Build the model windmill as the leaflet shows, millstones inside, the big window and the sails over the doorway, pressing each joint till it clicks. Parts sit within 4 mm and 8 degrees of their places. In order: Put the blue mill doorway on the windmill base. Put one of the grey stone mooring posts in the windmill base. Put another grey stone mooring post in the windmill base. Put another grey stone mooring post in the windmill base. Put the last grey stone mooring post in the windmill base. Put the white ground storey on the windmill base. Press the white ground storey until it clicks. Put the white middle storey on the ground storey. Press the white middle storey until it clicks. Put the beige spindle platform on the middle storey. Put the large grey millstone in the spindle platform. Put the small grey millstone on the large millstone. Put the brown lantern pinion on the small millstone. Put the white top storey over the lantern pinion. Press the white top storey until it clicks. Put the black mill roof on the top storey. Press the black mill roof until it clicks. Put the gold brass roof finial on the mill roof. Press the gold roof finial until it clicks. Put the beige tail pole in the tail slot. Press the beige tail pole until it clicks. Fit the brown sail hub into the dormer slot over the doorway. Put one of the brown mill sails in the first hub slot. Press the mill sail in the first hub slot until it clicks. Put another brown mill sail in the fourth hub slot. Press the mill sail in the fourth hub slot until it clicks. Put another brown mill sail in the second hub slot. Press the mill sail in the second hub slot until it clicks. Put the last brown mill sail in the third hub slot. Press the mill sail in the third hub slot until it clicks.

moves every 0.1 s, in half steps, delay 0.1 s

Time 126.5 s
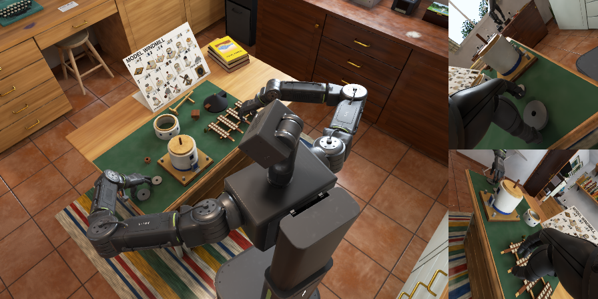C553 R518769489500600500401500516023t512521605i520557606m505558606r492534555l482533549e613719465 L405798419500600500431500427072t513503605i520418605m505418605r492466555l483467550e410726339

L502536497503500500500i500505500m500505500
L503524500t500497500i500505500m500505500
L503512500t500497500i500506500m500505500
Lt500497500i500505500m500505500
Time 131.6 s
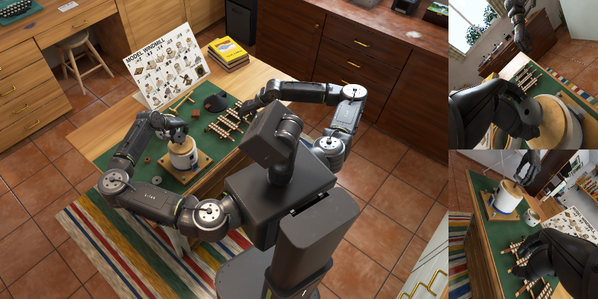C553 R519769489500600500401500516023t512521605i520557606m505558606r492534555l482533549e613720465 L447760461503600502431503428050t513496605i520434606m505433605r492464547l482465543e414714372

L500546497
L500544497e503518505
L500530497e503512505
Le502504504
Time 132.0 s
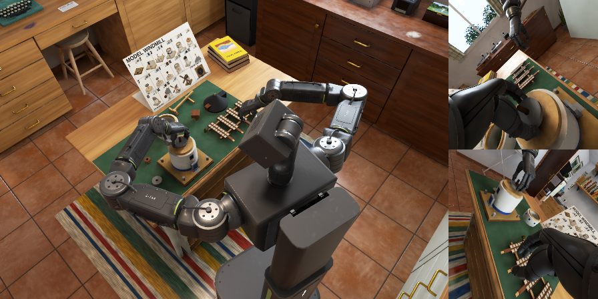C553 R519769489500600500401500516023t512521605i520557606m505558606r492534555l482533549e613719465 L447768461503600502431503428050t513496605i520434606m505433605r492464547l482465543e414717372

hold
hold
hold
hold
hold
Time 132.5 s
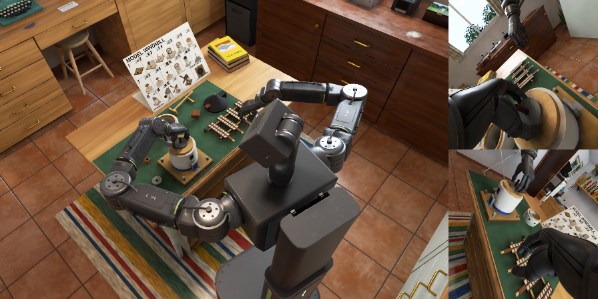C553 R519769489500600500401500516023t512521605i520557606m505558606r492534555l482533549e613719465 L447769461502600502431503428050t513496605i520434606m505433605r492464547l482465543e415717372

Lt500494500i499503499m500503499
L500500497t500501500i500501500m500501500
Li500499500m500499500
Lt500502500i500498500m500498500
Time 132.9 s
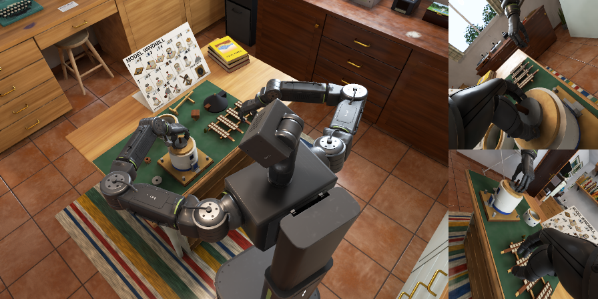C553 R519769489500600500401500516023t512521605i520557606m505558606r492534555l482533549e613719465 L447769461502600502431503428052t513497605i520433605m505433605r492464547l482465543e415717372

Lt500502500i500498500m500497500
Lt500503500i500497500m500497500
Lt500507500i500490500m500491500r500500502l500501503
Lt500508500i500491500r500501503
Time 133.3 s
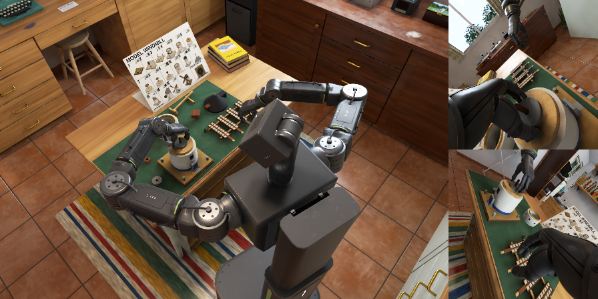C553 R519769489500600500401500516023t512521605i520557606m505558606r492534555l482533549e613719465 L447769461502600502431503428057t513499605i520430605m505429605r492464547l482465543e415717372

Li500495500m500495500r500502506l500501505
L501484498t500507499i500495500m500494500r500501503
L500460497t500505498
L492436491500500503500t500502500r500500502l500500501
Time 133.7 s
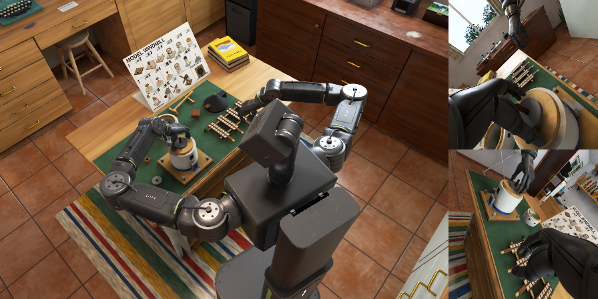C553 R519769489500600500401500516023t512521605i520557606m505558606r492534555l482533549e613719465 L447768461502600502431503428076t513508604i520420606m506420606r492466552l482466548e414717372

L481422479499500507500t500497501m500500499r500501504l501501502
L457434464500500510500t500491502i500504500m500504500
L432466444498500512500t500493501m500505500e481478447
L418508432498500509500t500495500i500504500m500505500e481494437
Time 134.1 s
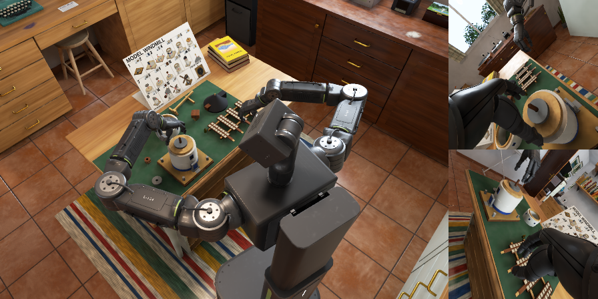C553 R519769489500600500401500516023t512521605i520557606m505558606r492534555l482533549e613719465 L442756457498600502431500427071t513504605i520421606m505421605r492467555l482467550e413712369

L417544431t500497500i500503500
L423574436t500497500
L434590442499500502500t500496500
L444602448i500501500m500502500
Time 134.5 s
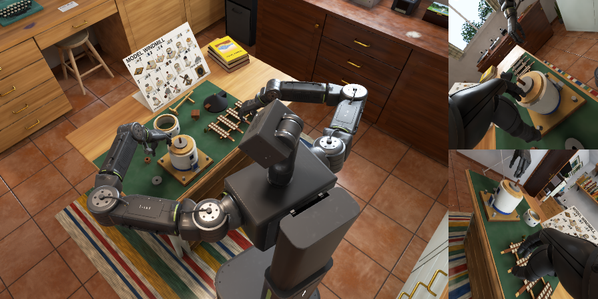C553 R518769489500600500401500516023t512521605i520557606m505558606r492534555l482533549e613719465 L428764446496600502431498427063t513499605i520424606m505424605r492467556l482467550e410714357

L455610454498498499500t501484500i499508500m500509499r500500498l500500499
L463614460500498497500t500499500i499500500m500501500r500499500l500499500
L469614468499500494500t500503499m500497500l500500501e505542497
L479602475499500494500r500500501l500500501
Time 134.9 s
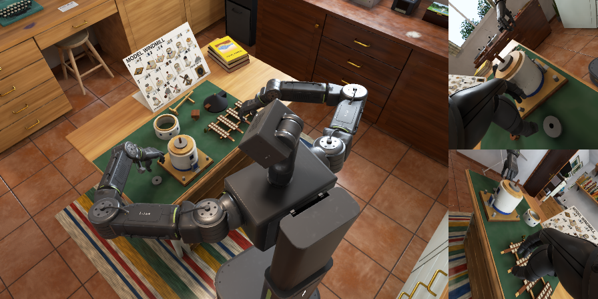C553 R518769489500600500401500516023t512521605i520557606m505558606r492534555l482533549e613719465 L420783439497600501432498427051t513492605i519427606m505428605r492466555l482467550e410721351

L487582484
L496554492500498497500t500501500i501499500
hold
hold
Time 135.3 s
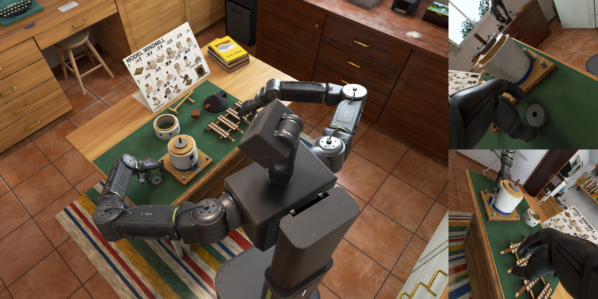C553 R518769489500600500401500516023t512521605i520557606m505558606r492534555l482533549e613719465 L418797436500600500432500427060t513497604i520424606m505425605r492466556l482467550e411727352

L501500498
hold
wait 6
L501512498501502498500
L502528501502502497500t500497500i500501499m500503500
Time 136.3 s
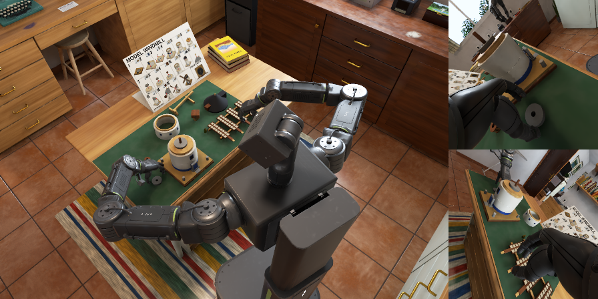C553 R518769489500600500401500516023t512521605i520557606m505558606r492534555l482533549e613719465 L418797436500600501432500427060t513497604i520424606m505425605r492466556l482467550e411728352

L503536500t500494500i500504499m500505500
L500534500i500505500m500505500
L501522498503500500500t500495500i500506500m500505500
Lt500495500i500506500m500505500
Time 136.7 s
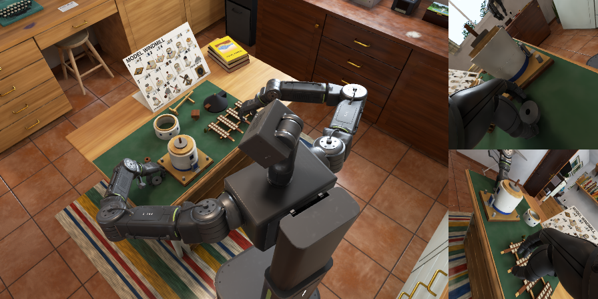C553 R518769489500600500401500516023t512521605i520557606m505558606r492534555l482533549e613719465 L418803437501600501431502427050t513492604i520429605m505429605r492466556l482467550e412731353

Lt500495500i500505500m500505500
Li500505500m500505500
Lt500496500i500505500m500505500
Lt500496500i500505500m500505500
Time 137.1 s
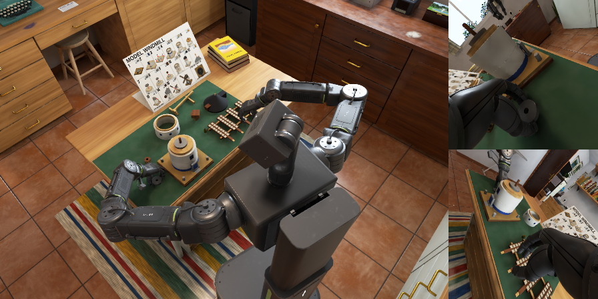C553 R518769489500600500401500516023t512521605i520557606m505558606r492534555l482533549e613719465 L418804436501600502431503427042t513489604i520435605m505435605r492466556l482467550e412732353

Lt499500500i500505500m500499500
Lt500495500i499500500m500501500
Lt500490499i499502500m500503499r500500498l500500498
Lt501486498i499504499m500506498
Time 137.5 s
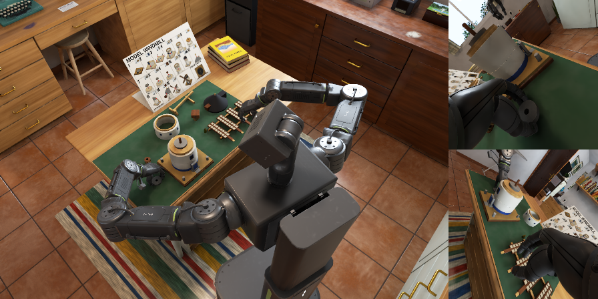C553 R519769489500600500401500516023t512521605i520557606m505558606r492534555l482533549e613719465 L418804436501600502431503427040t513489605i520437605m505436605r492466556l482467550e412732353

Lr500500497l501500498
Lt501486498i500507499m500507499l501499498
L501486498r500500498
L501460498r500500498l500500498
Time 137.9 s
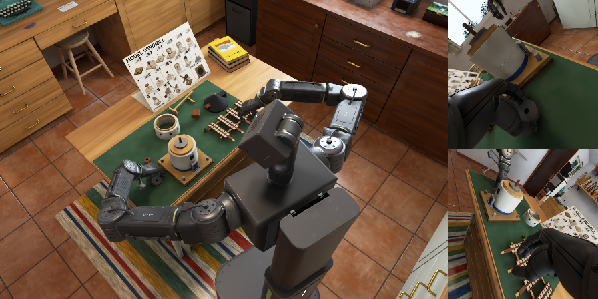C553 R518769489500600500401500516023t512521605i520557606m505558606r492534555l482533549e613719465 L418804436501600502431502427038t513488604i520438605m506437605r492466553l483467547e412732353

L506426502501502496500i499506499r500500498l500500498
L515396504502502488500e490460490
L528380512502504484500r500500498l500500498e491458498
L541374522502504484500e493456502
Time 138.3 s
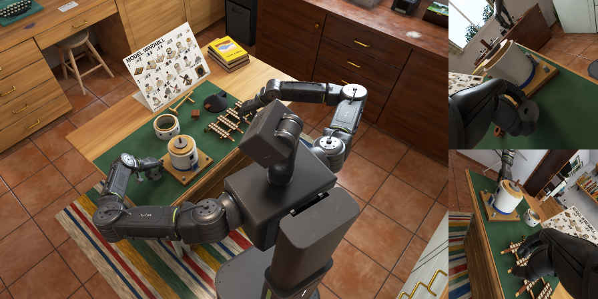C553 R518769489500600500401500516023t512521605i520557606m505558606r492534555l482533549e613719465 L419791437505600503431505428038t513488604i520438605m506437605r492467550l482466545e411728351

L555378534503504487500
L564382541502502491500r499499498l500499499
L571388549
L575396557
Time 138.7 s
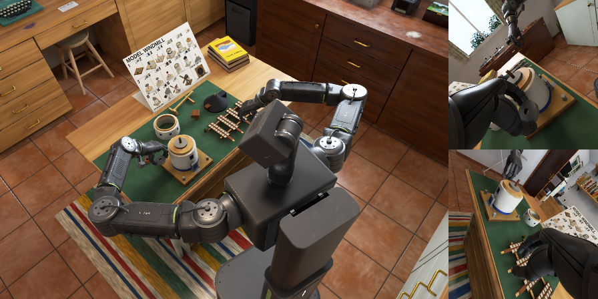C553 R518769489500600500401500516023t512521605i520557606m505558606r492534555l482533549e613719465 L429770443512599504430511429038t513488604i520438605m506437605r492466548l482466544e410721353

L578408565499500502500e509458569
L581424575499498507500
L575452570498498512500
L556490555498496516500
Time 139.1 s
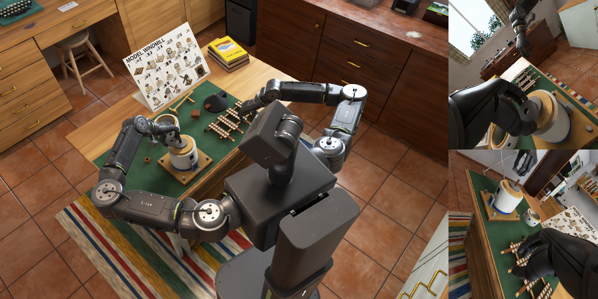C553 R518769489500600500401500516023t512521605i520557606m505558606r492534555l482533549e613720465 L442755455510599503430509429038t513488604i520438605m506437605r491466548l482466544e411714363

L533512532499498514500
L516514512500498510500
hold
hold
